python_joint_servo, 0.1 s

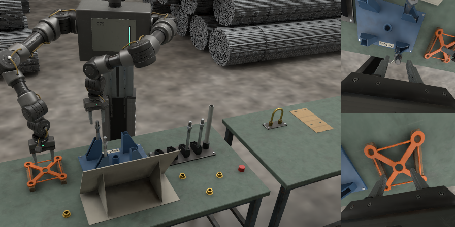R joints 78 32 -124 83 -49 -6 123, 508 -305 89, 0 0 -100, 33 -94 0, 64. L joints 92 -14 -113 98 -66 0 42, 379 -68 240, -1 0 -100, 35 -94 0, 46. Torso joints 912. Base. Camera 1850 148 1230, -84 8 -54, 5 100 7
right.servo_j([1.360, 0.552, -2.168, 1.447, -0.849, -0.100, 2.144])
right.gripper.move(0.064)
left.servo_j([1.612, -0.241, -1.977, 1.709, -1.145, -0.008, 0.728])
left.gripper.move(0.046)
torso.move(0.912)
base.move(0.000, 0.000, 0.000)

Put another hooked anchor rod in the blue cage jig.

right.servo_j([1.347, 0.542, -2.170, 1.428, -0.841, -0.100, 2.139])
left.servo_j([1.648, -0.159, -1.948, 1.833, -1.165, -0.018, 0.895])
left.gripper.move(0.050)
torso.move(0.919)
